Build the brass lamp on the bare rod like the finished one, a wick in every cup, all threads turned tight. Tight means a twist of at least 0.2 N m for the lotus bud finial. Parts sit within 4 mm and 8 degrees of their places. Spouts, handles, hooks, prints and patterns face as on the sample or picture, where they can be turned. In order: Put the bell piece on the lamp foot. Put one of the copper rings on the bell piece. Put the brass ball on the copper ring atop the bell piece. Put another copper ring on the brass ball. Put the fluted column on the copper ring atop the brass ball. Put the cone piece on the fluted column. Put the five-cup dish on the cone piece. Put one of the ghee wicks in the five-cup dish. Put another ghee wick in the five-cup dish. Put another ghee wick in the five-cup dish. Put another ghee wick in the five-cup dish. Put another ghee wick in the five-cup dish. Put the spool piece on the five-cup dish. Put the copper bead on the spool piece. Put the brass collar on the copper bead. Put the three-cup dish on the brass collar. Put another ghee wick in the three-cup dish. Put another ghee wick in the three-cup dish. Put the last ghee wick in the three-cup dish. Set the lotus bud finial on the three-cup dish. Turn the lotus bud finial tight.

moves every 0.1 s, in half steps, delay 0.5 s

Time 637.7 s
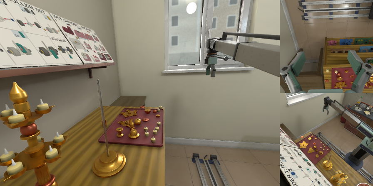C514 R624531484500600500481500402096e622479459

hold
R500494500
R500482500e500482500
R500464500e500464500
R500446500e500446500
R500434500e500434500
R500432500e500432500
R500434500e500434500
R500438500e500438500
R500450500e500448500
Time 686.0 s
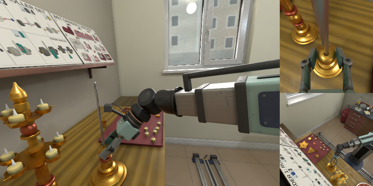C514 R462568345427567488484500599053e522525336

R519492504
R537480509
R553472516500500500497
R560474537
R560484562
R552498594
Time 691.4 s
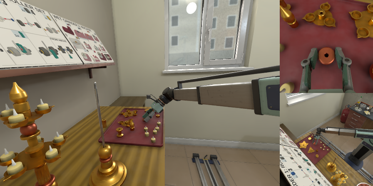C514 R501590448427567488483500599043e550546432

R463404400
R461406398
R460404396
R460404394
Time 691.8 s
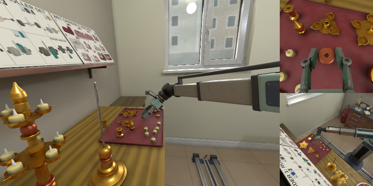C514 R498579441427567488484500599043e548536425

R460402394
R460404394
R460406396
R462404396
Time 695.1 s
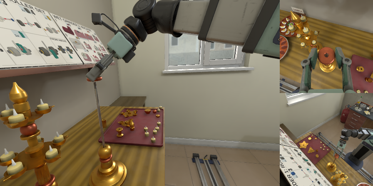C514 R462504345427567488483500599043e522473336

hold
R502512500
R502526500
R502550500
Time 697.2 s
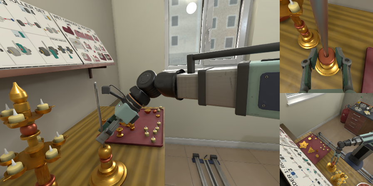C514 R462556345426567488483500599043e522517336

hold
R500500500
hold
hold
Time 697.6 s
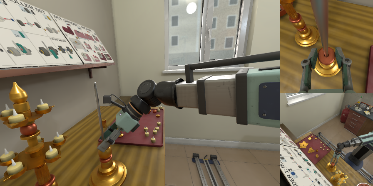C514 R462561345426567488484500599043e523520336

hold
R500500500500500500515
hold
hold
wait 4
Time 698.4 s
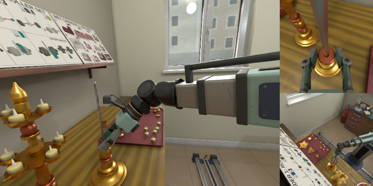C514 R462561345427567488484500599047e522520336

hold
R509496502
R519490504
R537480508
R547472517500500500481
R539474540
R518482564
R488498594
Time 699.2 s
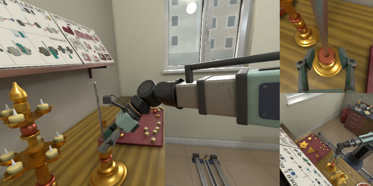C514 R463560345427567488484500599059e523519336

R464512616
R451520629
R445522631
R443522631
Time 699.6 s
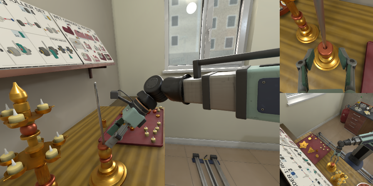C514 R469556349427567488484500599047e529516340

R443522631
R444524633
R442524635
R442524635
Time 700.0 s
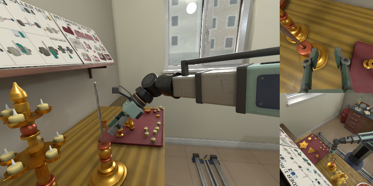C514 R464558367427567488483500599040e521518358

R442522633
R444522635
R444524635
R443526631
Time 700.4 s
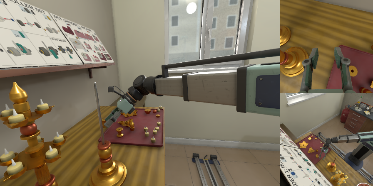C514 R454562388427567488483500599040e511522379

R446528624
R455532610
R462536591
R474534562
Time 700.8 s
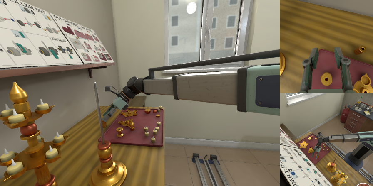C514 R445565410427567488483500599040e501525400

R484526537
hold
R497506505
hold
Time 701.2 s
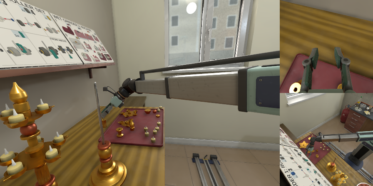C514 R437570430427567488483500599040e492530418

hold
R500500500
hold
R500506500
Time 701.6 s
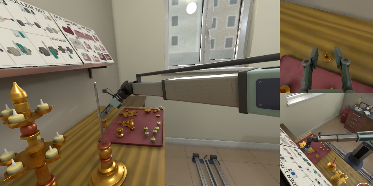C514 R434574436427567488483500599040e490533423

R500514500
R500530500
R500546500
R500558498
R500562498
R500554498
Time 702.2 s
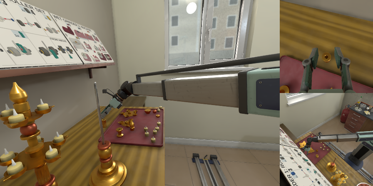C514 R434575436427567488484500599040e490534423

R500536500
R500522500
hold
hold
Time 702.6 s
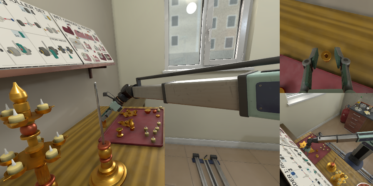C514 R434582436427567488484500599040e490541423

hold
R500500500500500500476
hold
hold
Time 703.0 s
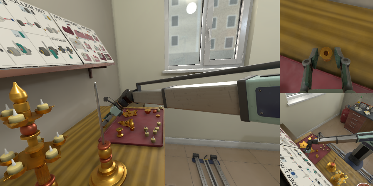C514 R434588436427567488484500599040e490545423

hold
hold
hold
hold
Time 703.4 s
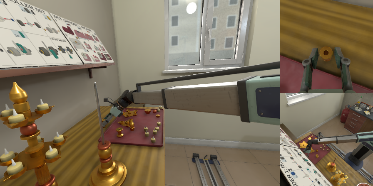C514 R434588436427567488484500599032e490545423

hold
R502492500
R501480496
R504456485
R509436469
R518416446
R523404426
R530398410
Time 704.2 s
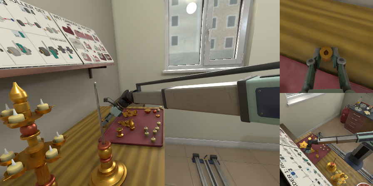C514 R434588436427567488484500599026e490544423

R532396402
R531394400
R531394400
R531394400
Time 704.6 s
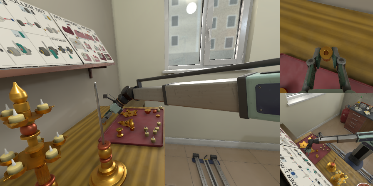C514 R435578430427567488484500599026e492534416

R532396402
R532398402
R530398404
R530396402
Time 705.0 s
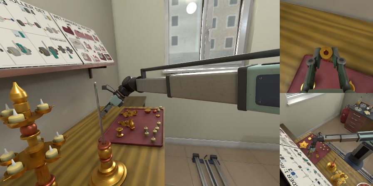C514 R440561415427567488484500599026e498519400

R531396400
R531394398
R533394397
R531394400
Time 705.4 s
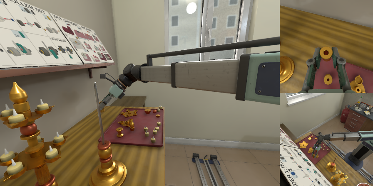C514 R446544399427567488484500599026e504504384

R532396402
R530398404
R530400402
R529406400
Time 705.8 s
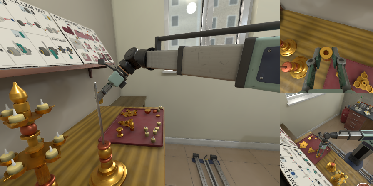C514 R451527383427567488484500599026e510490369

R532416402
R529444409
R526474420
R517496442
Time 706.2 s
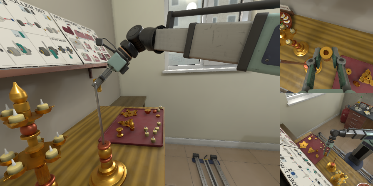C514 R456510367427567488484500599026e515476354

R510506465
R506506484
hold
hold
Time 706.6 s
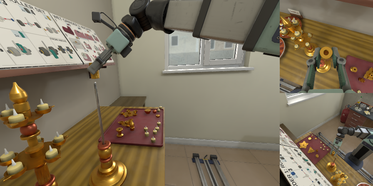C514 R461498351427567488484500599026e520467340

hold
R500502500
R498506500
R498510500
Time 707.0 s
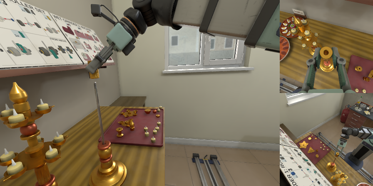C514 R462498345427567488484500599026e522468336

R498514500
R500514500
R500514500
R500510500
R500508500
